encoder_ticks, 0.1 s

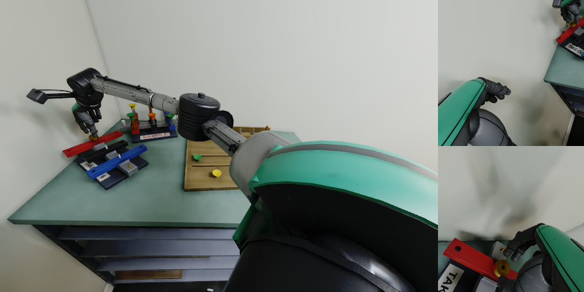R joints 96 25 -82 48 69 -61 25, 742 -204 978, 0 0 -100, 100 1 0, 30, tips 15 24 124, 24 69 126, 6 69 125, -10 40 66, -22 39 59. L joints 121 52 -67 125 89 -105 71, 391 130 1192, 0 0 -100, -100 0 0, 96, tips 15 12 123, 21 -106 124, 4 -106 125, -13 -107 122, -28 -104 102. Torso joints 236. Base. Head -55 31. Camera 111 -73 1303, 41 -70 -58, -81 -57 11
3141,2337,1119,2600,2831,1358,2338,30,15,24,124,24,69,126,6,69,125,-10,40,66,-22,39,59,3420,2638,1285,3466,3063,857,2854,96,15,12,123,21,-106,124,4,-106,125,-13,-107,122,-28,-104,102,236,0,0,2048,1422,2406

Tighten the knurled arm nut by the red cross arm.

3141,2338,1119,2600,2831,1357,2340,30,15,24,124,24,68,126,6,69,126,-10,40,66,-22,39,59,3420,2638,1285,3466,3063,857,2853,96,15,12,123,21,-106,124,4,-106,125,-13,-107,122,-28,-104,102,236,0,0,2048,1422,2406
